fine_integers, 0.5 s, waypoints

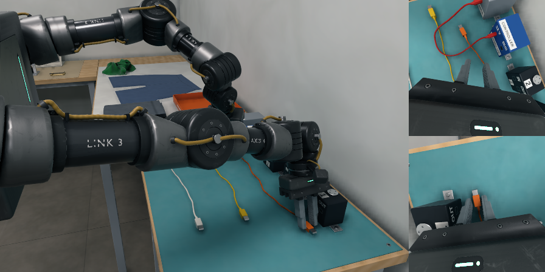R 705 -125 19, 2 -34 -94, -100 -6 0, 23. L 653 257 97, 34 46 -82, 81 -59 0, 29. Base. Camera 291 -598 522, 28 86 -43, 95 -31 0
70515,-12470,1931,21002,-19700,3622,2251,65271,25685,9703,-24640,-12525,-7763,2855,0,0,0

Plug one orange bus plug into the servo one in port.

70545,-12374,1689,21058,-19665,3642,0,65264,25700,9717,-24640,-12524,-7763,2855,-9,0,4
